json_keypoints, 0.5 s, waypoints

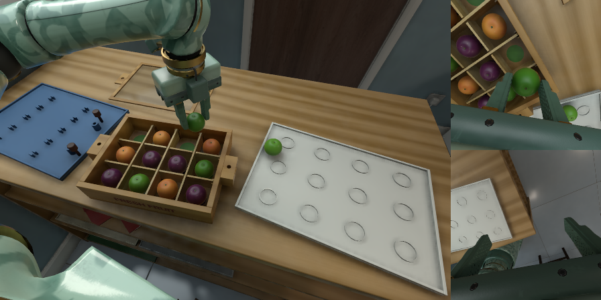R 542 -384 303, 0 0 -100, 0 -100 0, 110. L 462 239 114, 1 0 -100, 86 -51 1, 40. Base. Head 26 52. Camera 189 33 440, 55 27 -79, 44 -90 0
{"right": {"points": [542.4, -384.4, 422.7, 542.3, -319.2, 302.8, 542.2, -449.2, 302.7]}, "left": {"points": [461.2, 239.7, 233.7, 488.2, 223.7, 114.0, 436.3, 254.6, 113.4]}, "base": [0.0, 0.0, 0.000], "head": [0.455, 0.916]}

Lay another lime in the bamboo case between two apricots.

{"right": {"points": [542.3, -384.5, 422.7, 542.2, -319.5, 302.7, 542.2, -449.5, 302.7]}, "left": {"points": [446.7, 265.0, 219.7, 472.4, 250.4, 99.8, 422.1, 280.4, 99.6]}}
